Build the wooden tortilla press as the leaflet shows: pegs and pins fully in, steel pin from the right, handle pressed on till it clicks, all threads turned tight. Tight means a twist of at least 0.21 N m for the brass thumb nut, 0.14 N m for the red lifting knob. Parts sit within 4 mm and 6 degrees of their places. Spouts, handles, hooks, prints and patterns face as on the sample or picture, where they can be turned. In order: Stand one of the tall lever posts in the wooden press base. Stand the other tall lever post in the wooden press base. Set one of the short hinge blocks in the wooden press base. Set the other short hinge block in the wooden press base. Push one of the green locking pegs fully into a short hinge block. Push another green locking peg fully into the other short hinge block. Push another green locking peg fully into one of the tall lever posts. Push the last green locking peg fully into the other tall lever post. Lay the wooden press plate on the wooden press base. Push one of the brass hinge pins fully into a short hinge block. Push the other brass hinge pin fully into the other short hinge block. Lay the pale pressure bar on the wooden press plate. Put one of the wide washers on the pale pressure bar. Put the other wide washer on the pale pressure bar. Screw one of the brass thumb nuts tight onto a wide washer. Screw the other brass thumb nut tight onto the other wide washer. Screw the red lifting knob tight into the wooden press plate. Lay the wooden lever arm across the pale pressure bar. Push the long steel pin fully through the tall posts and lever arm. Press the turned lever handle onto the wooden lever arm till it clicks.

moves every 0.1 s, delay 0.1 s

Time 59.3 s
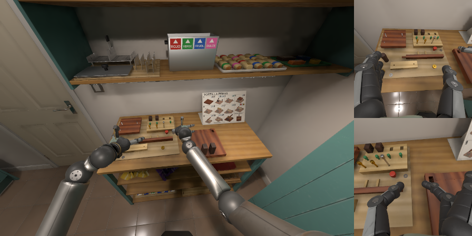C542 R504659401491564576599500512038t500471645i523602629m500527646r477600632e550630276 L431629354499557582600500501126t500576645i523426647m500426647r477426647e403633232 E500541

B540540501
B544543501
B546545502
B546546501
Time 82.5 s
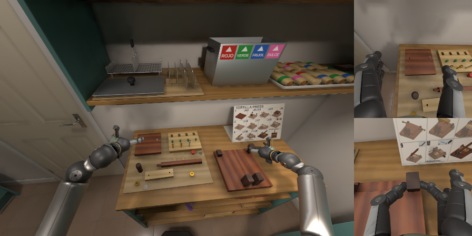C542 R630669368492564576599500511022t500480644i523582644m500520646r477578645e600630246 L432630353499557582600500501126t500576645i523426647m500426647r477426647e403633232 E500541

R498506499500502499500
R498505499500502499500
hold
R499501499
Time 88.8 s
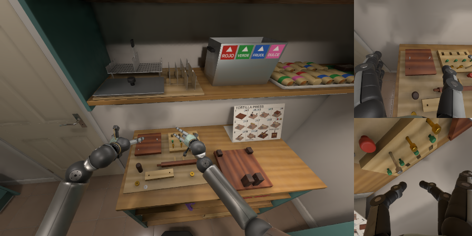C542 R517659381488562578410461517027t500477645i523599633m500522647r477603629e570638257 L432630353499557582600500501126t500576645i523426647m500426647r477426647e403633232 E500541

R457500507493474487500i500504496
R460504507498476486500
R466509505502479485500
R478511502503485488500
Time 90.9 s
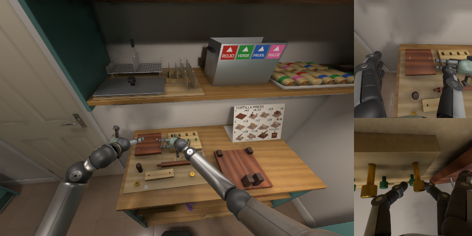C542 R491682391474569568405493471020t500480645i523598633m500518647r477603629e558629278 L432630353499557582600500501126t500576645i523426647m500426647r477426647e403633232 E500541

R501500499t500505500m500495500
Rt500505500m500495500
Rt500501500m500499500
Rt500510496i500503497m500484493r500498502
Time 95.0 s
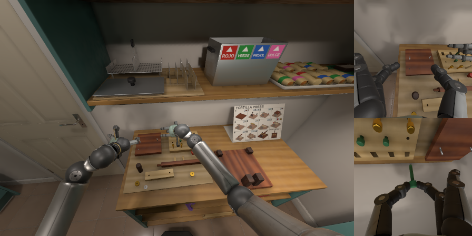C542 R492652391475569567405493471008t500487644i523584643m500513646r477578645e559628280 L432630353499557582600500501066t500548645i523399630m500465647r477399630e403633232 E500541

Lt500491500m500512500 B500489500
Lt500490500m500512500 B500478501
Lt500489500m500512500 B499467501
Lt500488500m500506500 B499458501
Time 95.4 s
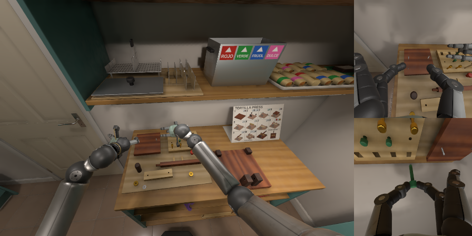C542 R493652391475570567404494471008t500487644i523584643m500513646r477578645e562628280 L433630353499557582600499501042t500538645i523399630m500479647r477399630e406633232 E500541

Lt500488500m500506500 B499449501
Lt500488500 B499442501
Lt500488500 B498438501
Lt500491499m500502499 B498434501
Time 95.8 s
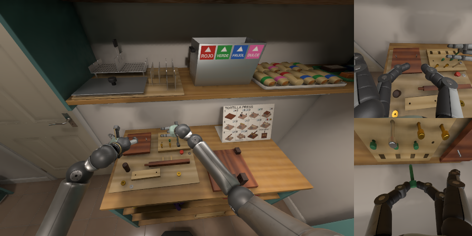C542 R493652391475569567405493471008t500487644i523584643m500513646r477578645e560628280 L433630353499557582600500501021t500525645i523399630m500487647r477399630e404633232 E500541

Lt500491496i500501500m500515493r500501500 B499432502
Lt500498500i500499499m500500499r500499499 B499434502
Lt500497501m500497501 B498434501
B498440501
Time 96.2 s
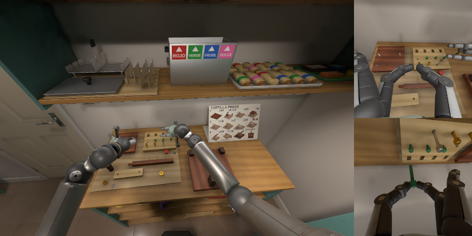C542 R492652391475569567405493471008t500487644i523584643m500513646r477578645e559628280 L432630353499557582600500501003t500516643i523401632m500495644r477401632e403633232 E500541

Lt500496499m500505499 B499446501
Lt500486493i500501500m500521489r500501500 B499453501
Lt500499500i500497497m500498501r500497497 B499461501
B499471501
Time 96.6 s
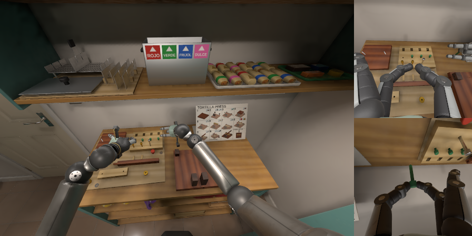C542 R491652391474569567405493471008t500487644i523584643m500513646r477578645e558628280 L432630353499557582600500501000t500512643i523400632m500497643r477400632e402633232 E500541

Li500497498r500497498 B500482501
Li500497498r500497498 B500493500
Li500497497r500497497
hold
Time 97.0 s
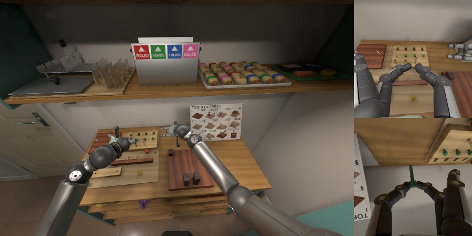C542 R491652391474569567405493471008t500487644i523584643m500513646r477578645e557628280 L431630353499557582600500501007t500513645i523399631m500489647r477399631e401633232 E500541

Lr500497498
Li500496497r500496497
Lr500498498
Rt500524487m500460472r500500501 Li500498498
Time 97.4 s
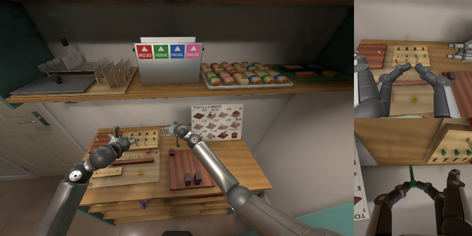C542 R492652391475569567405494471008t500487644i523584643m500513646r477578645e560628280 L432630353499557582600500501007t500513645i523400631m500489647r477398630e404633232 E500541

hold
Lr500498498
hold
R502499499501500501500 L502499499500502500500
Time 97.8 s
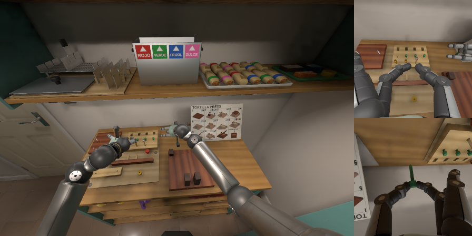C542 R492652391475569567405493471008t500487644i523584643m500513646r477578645e559628280 L432630353499557582600500501007t500514645i523397629m500489647r477400631e403633232 E500541

R512498502505497504500 L507502499502511499500
R524498504508495509500 L514506498503521499500
R538499502507496516500 L524514499503529503500
R549500498503498522500 L532521502504534509500
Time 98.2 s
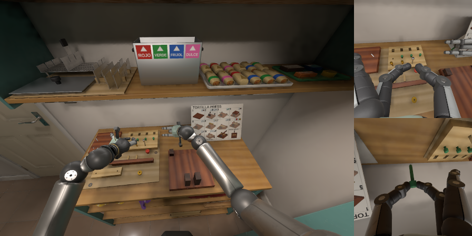C542 R496652392468563570406489467008t500487644i523584643m500513646r477578645e563630276 L435631353512555582599499486007t500514645i523397629m500489647r477400631e402633231 E500541

R556502496498500523500 L537525504509531512500
R558503494493501523500 L540527505514526513500
R557504491488502521500 L542529506518519515500
R555504489483504519500 L542528507519513517500
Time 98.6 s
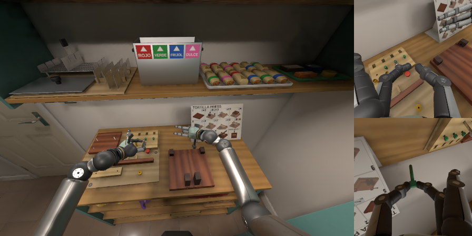C542 R518652391449551569415459467008t500487644i523584643m500513646r477578645e571634268 L450642355540550577582519446008t500514645i523397629m500489647r477399631e401632230 E500541

R554505488479506517500 L541529508517510520500
R553506486476508516500 L540530510513510524500
R551508484473510517500 L536533511506512528500
R549510482472513519500e531484509 L532536511500514530500
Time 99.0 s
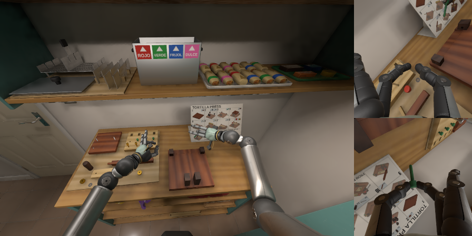C542 R541655386441555559428432491008t500487644i523584643m500513646r477578645e580630271 L467654360540543581560554441008t500514645i523397629m500489647r477399631e412637229 E500541

R543518481471515520500e539483502 L525539510497514531500
R537528480470517520500e540482499 L517540508496513529500
R529539479468519520500e532483501 L509532503498512520500
R522546481469518519500e517486508 L502520500500509511500
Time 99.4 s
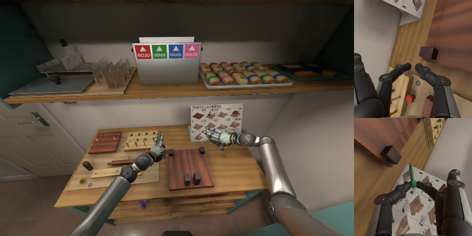C542 R560663378435559548453420537008t500487644i523584643m500513646r477578645e595624271 L478672364533562572519570431008t500514645i523397629m500489647r477399631e415637244 E500541

R515540488476513515500e505487517 L499510499501505504500
R510531494483509511500e501484524
R508526497488506509500
R507522498491504507500 L499499499500500500500
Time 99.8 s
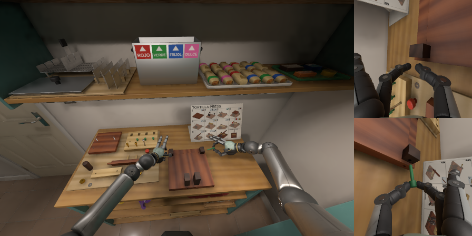C542 R567680373430559539483432571008t500487644i523584643m500513646r477578645e600618277 L479677364533564569506572431008t500514645i523397629m500489647r477399631e414636247 E500541

R503513498494502504500
R499507498496502502500
R496507498496502501500e496486517
R499506498497501501500e497482519
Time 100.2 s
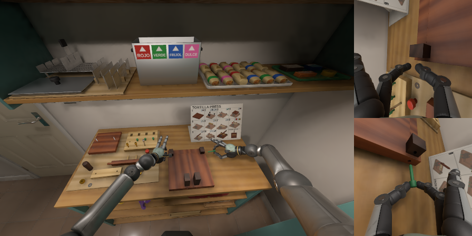C542 R569688373427557537491439579008t500487644i523584643m500513646r477578645e598610287 L479678364533564569506572431008t500514645i523397629m500489647r477399631e413636246 E500541

R504503497498501501500e499486514
R503501497
hold
hold
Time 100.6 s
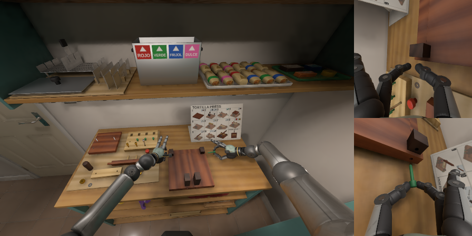C542 R570690373426557536494441581008t500487644i523584643m500513646r477578645e597604293 L479678364533564569506572431008t500514645i523397629m500489647r477399631e414636247 E500541

hold
hold
hold
L498500499
hold
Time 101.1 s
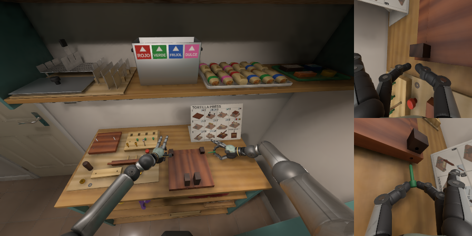C542 R570690373426557536494441581008t500487644i523584643m500513646r477578645e597604293 L479677364533564569506572431008t500514645i523397629m500489647r477399631e414636247 E500541

hold
hold
R496498498499501500500e501504496 L503506499
R493499498498502501500e502508492 L507512499
R491501497496503501500e502509491 L509511499
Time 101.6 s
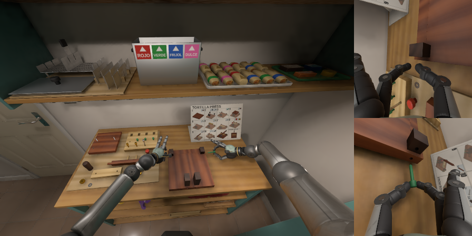C542 R569690373426557536494442581008t500487644i523584643m500513646r477578645e597605292 L479679364532565569506572430008t500514645i523397629m500489647r477399631e414636247 E500541

R490500498496503501500e500508492 L508506499501499500500
R490500498497503501500e499507495 L505502500
R492500498497502501500e498504498
Re498500501
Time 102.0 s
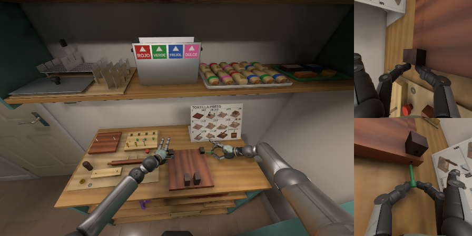C542 R566691373427558536498446584008t500487644i523584643m500513646r477578645e598609288 L482682365532564570506572431007t500513645i523397629m500489647r477399631e416637247 E500541

R498499499500501500500
R499498498 L499499499
Lt500501501
hold
